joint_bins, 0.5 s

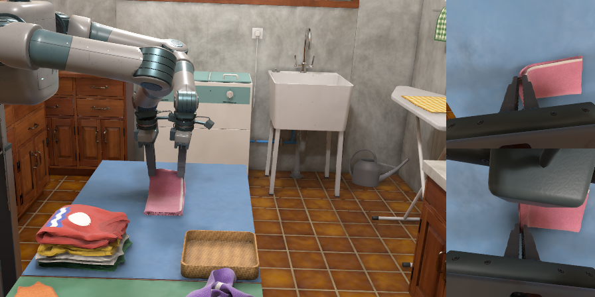R joints 85 7 -119 113 -114 60 -65, 445 60 867, 6 13 -99, -2 -99 -13, 6. L joints 79 18 -106 96 -101 80 80, 544 63 867, -6 12 -99, -2 -99 -12, 10. Torso joints 810. Base. Camera 688 -1603 1476, 0 96 -30, 100 1 3

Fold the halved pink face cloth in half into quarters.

128 132 129 131 125 126 129 9 129 125 128 127 129 132 130 11 128 128 128 128
